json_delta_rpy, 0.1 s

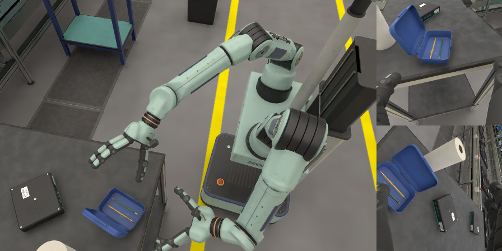R 548 535 246, 31 82 -49, 62 22 75, 152, tips 0 -92 177, 15 91 178, -15 91 178. L 359 601 122, 88 -5 -47, -7 -100 -3, 152, tips 0 99 173, 15 -126 155, -15 -78 179. Camera 268 833 1074, 11 -54 -83, -96 -28 5

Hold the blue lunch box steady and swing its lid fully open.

{"done": true}
